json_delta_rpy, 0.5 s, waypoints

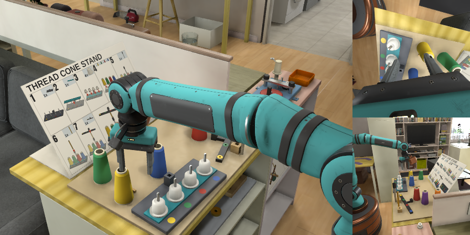R 658 170 151, 0 0 -100, 64 76 0, 65. Camera -101 484 820, 73 -42 -53, -50 -87 0

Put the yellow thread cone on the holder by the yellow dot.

{"arm": {"position": {"x": 47.8, "y": 23.3, "z": -2.0}, "rotation": {"roll": -0.2, "pitch": -0.8, "yaw": 0.2}}}
